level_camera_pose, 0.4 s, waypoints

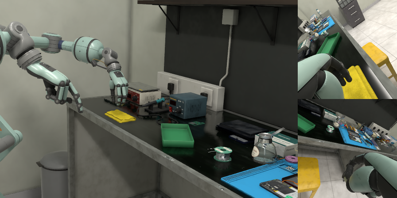R -240 268 946, 1 100 0, 99 -1 -10, 0, tips 33 78 94, 29 109 121, 5 40 64, -10 38 59. L -127 392 1558, -1 100 0, -56 -1 83, 41, tips 15 -19 124, 24 -74 125, 7 -75 125, -10 -40 66. Camera 460, 1 23 97, 100 -4 0
R440567486501600500599499490000t500500500i500500500m500500500r500500500 L468598639499600500444499583041t500500500i500500500m500500500r500500500

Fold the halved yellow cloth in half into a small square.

L472609634499600500446500584040
